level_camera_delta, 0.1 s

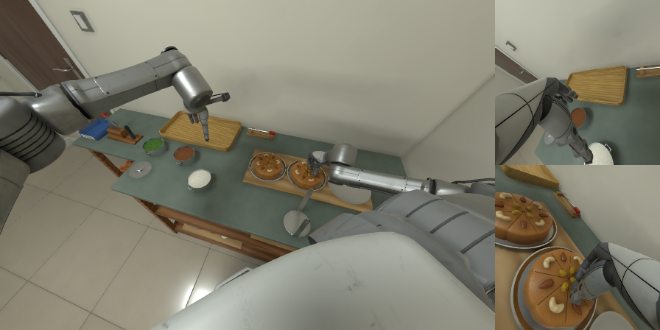R 314 652 487, 1 100 -7, -14 7 99, 0, tips 18 41 121, 19 61 122, 7 48 70, -11 45 62. L -173 414 519, 0 100 0, 46 0 -89, 104, tips 9 10 133, 25 -112 135, 7 -113 135, -11 -113 131. Base. Camera 1504, 0 78 63, 100 0 0

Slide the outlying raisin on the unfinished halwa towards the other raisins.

R505500500499492500500t500501500i500499500m500500503r500500501 L500500500500500500500 B500500500
